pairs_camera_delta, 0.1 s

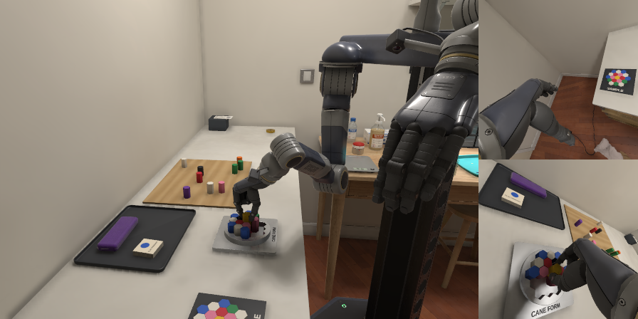R 20 155 896, 1 94 34, -79 -20 58, 9, tips 16 29 124, 15 61 126, 7 45 63, -10 43 56, -22 42 51. L 215 29 407, 1 94 35, 79 -22 58, 96, tips 15 12 123, 21 -106 124, 4 -106 125, -13 -107 122, -28 -104 102. Base. Camera 522, -1 -94 -34

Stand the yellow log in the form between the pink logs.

R: position x=+1 y=+6 z=+1 grip=-9 thumb thumb_x=+1 thumb_y=+11 thumb_z=-3 index index_x=+1 index_y=-11 index_z=-3 middle middle_x=+0 middle_y=+0 middle_z=+0 ring ring_x=+0 ring_y=+0 ring_z=+0 little little_x=+0 little_y=+0 little_z=+0 | L: position x=+0 y=+0 z=+0 rotation rx=-0.1 ry=+0.0 rz=+0.0 | base forward=+0 left=+0 turn_left=+0.0
